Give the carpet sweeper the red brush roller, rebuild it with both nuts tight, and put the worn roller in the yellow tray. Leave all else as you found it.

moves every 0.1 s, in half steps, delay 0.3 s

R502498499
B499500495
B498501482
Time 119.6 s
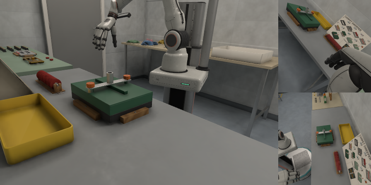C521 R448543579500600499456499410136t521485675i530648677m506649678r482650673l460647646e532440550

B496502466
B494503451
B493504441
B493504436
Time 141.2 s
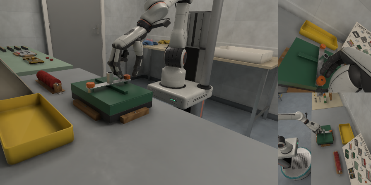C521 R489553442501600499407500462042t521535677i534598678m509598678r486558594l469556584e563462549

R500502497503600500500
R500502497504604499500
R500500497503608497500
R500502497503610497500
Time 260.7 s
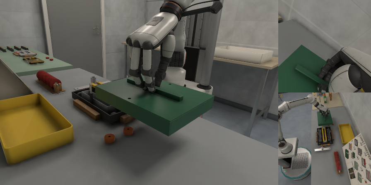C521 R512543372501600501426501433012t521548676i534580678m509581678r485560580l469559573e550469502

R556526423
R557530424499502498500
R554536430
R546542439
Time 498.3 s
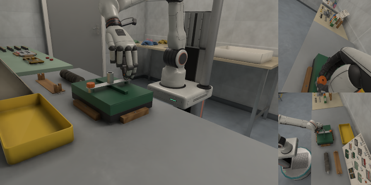C521 R489553441503600501538500407020t522547676i533589678m509587678r485561580l469559572e546462529

R498504504498556504500
R498506504500546503500
R498506504500544503500
R500506503500544503500
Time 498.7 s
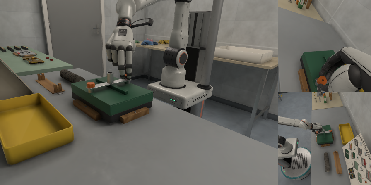C521 R489553441503600500487500401020t522547676i534589678m509587678r485561580l469559572e560461540

R500504503500542503500
R498504504501540502500
R498506504501540502500
R500506503503540503500
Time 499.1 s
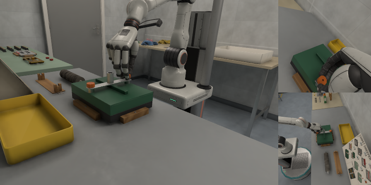C521 R489553441502600499452500412020t522547676i534589678m509588677r485561580l469559572e566462548

R500506503503542503500
R500506503501540502500
R498506504503544500500
R500506503503550500500
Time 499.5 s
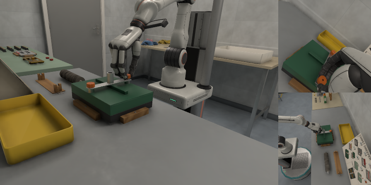C521 R489553441501600499430500429020t522547675i534589678m509588677r485561580l469559572e566463550

R500506503503556500500
R498504504503558500500
R500506503503566500500t502510498
R500506503503582500500
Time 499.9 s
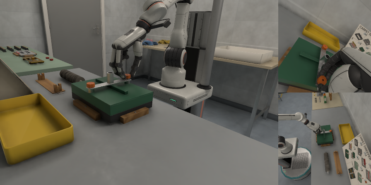C521 R489553441501600499409500458020t522547675i534589678m509588677r485561580l469559572e564463550

R501504502503596500500
R500504500504602499500
R500506500503606497500
R500504500503610497500
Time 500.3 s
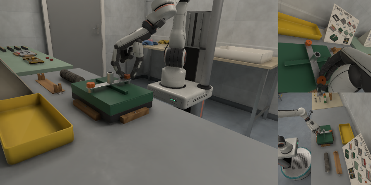C521 R490553441500600498401500512020t523546676i534589678m509587677r485561580l469559572e558461540

R500504500503612497500
R499506498503612497500
R499504498502612496500
R497504500502612496500
